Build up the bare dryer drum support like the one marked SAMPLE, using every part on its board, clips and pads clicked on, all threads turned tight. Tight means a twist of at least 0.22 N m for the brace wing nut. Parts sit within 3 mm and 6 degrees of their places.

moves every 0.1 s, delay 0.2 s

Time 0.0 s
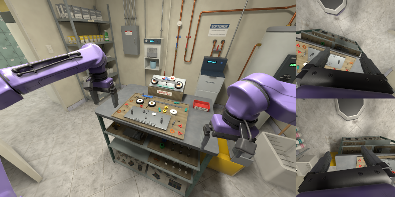C532 R561585304500600500403500525094e615533240 L451575357500600500403500525094e402536290 E514533

hold
B501500503
B503500512
B505500525
B508500538
R498500501 L497501501 B510500549
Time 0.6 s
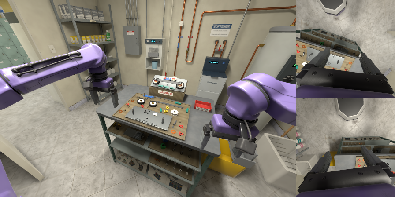C532 R561585304500600500403500525094e615533241 L451575357500600500403500525094e402536291 E514533

B512501559
R498500501 L498500500 B514501567
B516501572
L499500499 B517501575
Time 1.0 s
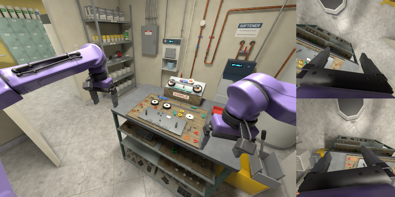C532 R561585304500600500403500525094e616533237 L451575357500600500403500525094e404536292 E514533

B517501578
B517501578
B516501575
B515501570
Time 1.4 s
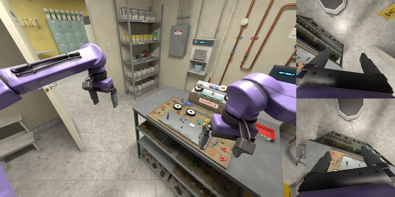C532 R561585304500600500403500525094e615533236 L451576356500600500403500525094e404536292 E514533

B514501564
B512501556
L501499500 B510501546
B507501534
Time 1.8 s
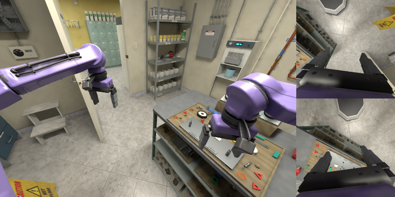C532 R561585304500600500403500525094e616533237 L451576356500600500403500525094e403536291 E514533

B505500522
R502500498 L502500499
L503500500 B506500498
B515500490
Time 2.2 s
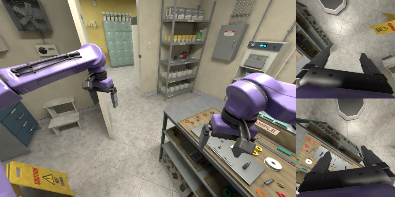C532 R561585304500600500403500525094e616533240 L451575356500600500403500525094e403536290 E514533

L502500502 B527500483
B539499476
R502502505 L502502505 B549499469
B556498466
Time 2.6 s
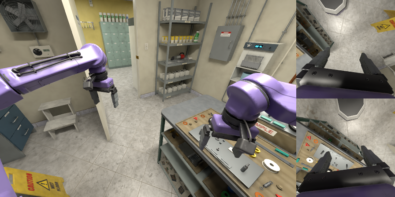C532 R561584305500600501403500525094e615533241 L452575357500600501403500525094e402536289 E514533

B561498463
L502500500 B565498461
B566498461
B565498460
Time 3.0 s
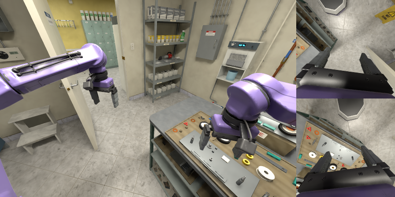C532 R561585304500600500403500525094e614533239 L452575357500600500403500525094e401536286 E514533

B561498463
B555498467
L500498497 B547499472
B538499478
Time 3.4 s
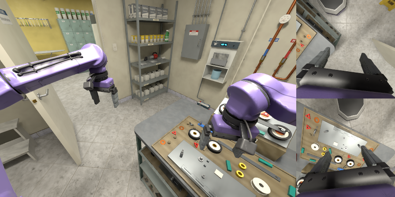C533 R561585304500600500403500525094e614533238 L452576357500600500403500525094e401535286 E514533

B527499484
L497499497 B514500492
B504500496
R498498496 B500500488
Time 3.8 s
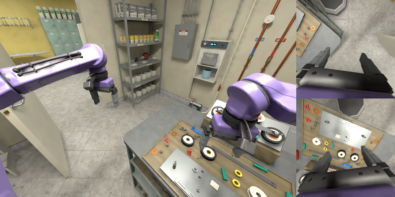C533 R561585304500600500403500525094e615533239 L452576357500600499403500525094e402535288 E514533

L499498496 B500500473
R501500500 B501500458
R504501502 L505501503 B502500446
B502500436
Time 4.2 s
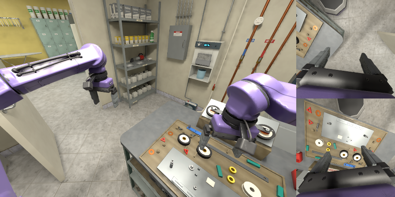C532 R561584304500600500403500525094e616533243 L452575357500600500403500525094e402536290 E514533

B502500430
B502500426
L500499498 B503500426
B503500428
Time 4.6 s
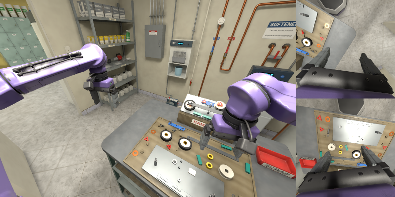C532 R561585304500600500403500525094e615533243 L452576357500600500403500525094e401536288 E514533

B502500434
B502500443
B502500454
L498499499 B501500467
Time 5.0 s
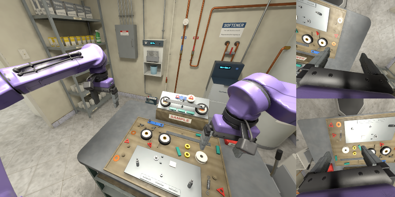C533 R561585304500600500403500525094e615533242 L452576357500600500403500525094e401535288 E514533

B500500481
R498500500
L497500499
R498500500
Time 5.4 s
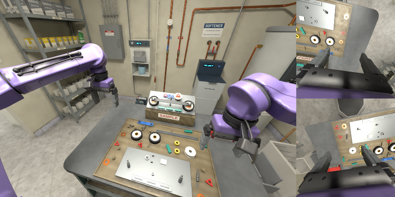C532 R561585304500600500403500525094e615533240 L452575357500600500403500525094e402535290 E514533

hold
hold
L501500500
hold
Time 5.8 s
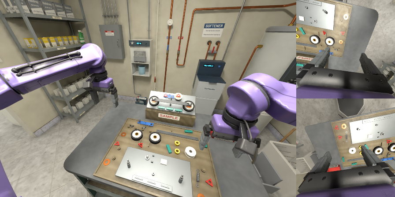C532 R561585304500600500403500525094e616533240 L451575357500600500403500525094e402536290 E514533

hold
E497507
E489529
E478560
E468587
E465596
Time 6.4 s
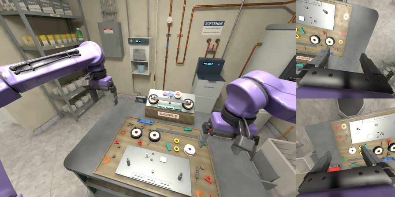C534 R560584305500600500403500523094e615532242 L450575356500600500403500523094e402535289 E514535

E470583
E481553
hold
hold
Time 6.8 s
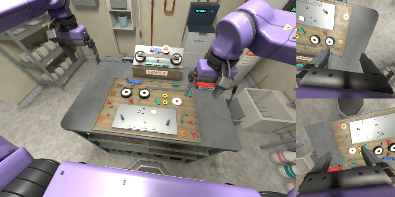C555 R549577317500600500400500510094e613526262 L433568352500600500400500510094e395528279 E506556

hold
hold
hold
hold
R506505499500518500500 L502506494500505500500
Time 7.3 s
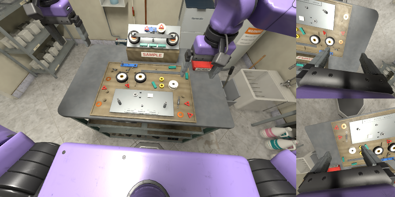C561 R547576320500600500400500507094e612524267 L430567351500600500400500507094e393527277 E504561

R512511498500537500500 L505513488500511500500
R516515497500556500500 L510525479500523500500
R517516497500567500500 L514534472500536500500
R516516497500572500500 L517541467500549500500e474533494
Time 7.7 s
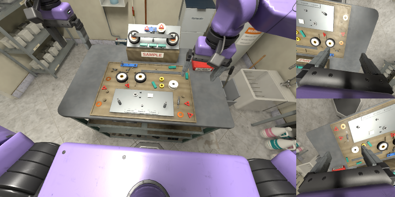C561 R549578319500600500404500528094e613525266 L430569349500600500401500513094e392528277 E504561

R515515497500574500500 L517544464500558500500e474537495
R514514497500575500500 L517546463500563500500e476539496
R514513497500575500500 L518546462500563500500e479536495
R514513497500576500500 L518544463499558500500e483533496
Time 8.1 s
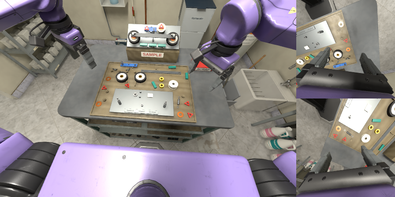C561 R554583318500600500452500587094e617528263 L435582339499600500421499561094e384537275 E504561

R514513497500576500500 L517541465499551500500e486528495
R513512497500576500500 L514534471499538499500
R512512498500575500500 L510526478500526499500
R512512498500575500500 L506516487500514499500
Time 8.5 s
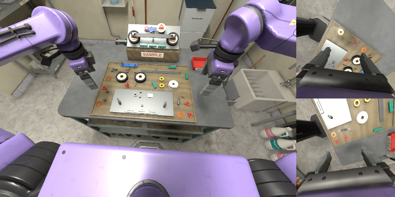C561 R558587318500600500532500595094e620530261 L441596328499600500472500596094e379548273 E504561

R512512498500575499500 L503508493500507500500
R513512497500575500500
R513512498500575500500
R514513498500575500500
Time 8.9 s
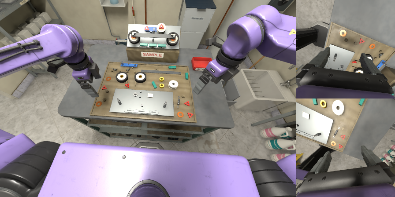C561 R562591317500600500591500541094e623533259 L443601324500600500489500599094e377552272 E504561

R514514497500575500500
R515515497500576500500
R516515497500575500500
R517516497499570500500
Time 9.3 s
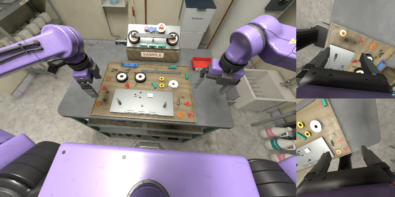C561 R566595316500600500592500461094e625536257 L443601324500600500489500599094e377552272 E504561

R517516496499562500500
R513512497499544500500
hold
R503503499500510499500
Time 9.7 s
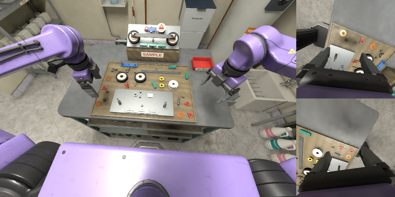C561 R572600315499600500541500409094e629541254 L443601324500600500489500599094e377552272 E504561

hold
hold
hold
R500500500
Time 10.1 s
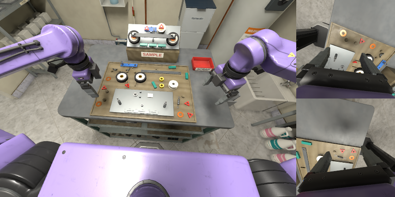C561 R573601315500600500528500404094e630543253 L443601324500600500489500599094e377551272 E504561

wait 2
R497502509500498500460 L510503503500500500460
R495504520500495500460 L522507506500501500460
R491507536500490500460 L539512512500502500460
R489510551500485501478 L554517517500503500500
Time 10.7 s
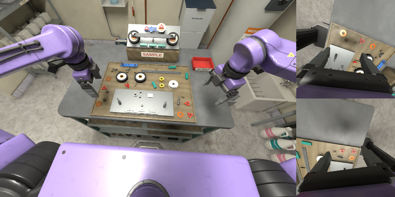C561 R573601315500600500528500404094e629543254 L444602324500600500489500599083e377551273 E504561

R485512563500479501500 L566520520500504500500e547478553
R483514569500475501500 L573522522500505499500
R483513568501475500500 L577524522500506499500
R484512563501478501500 L579524522501506498500
